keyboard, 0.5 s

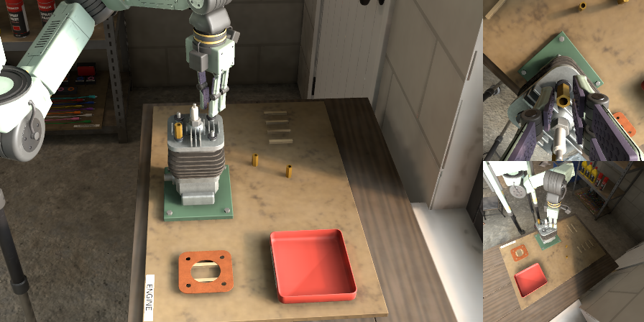R -50 769 1108, 0 100 -1, 81 -1 -59, 19. Base. Camera 1005, 1 64 77, 100 -2 0

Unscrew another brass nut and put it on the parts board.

> e62 l1
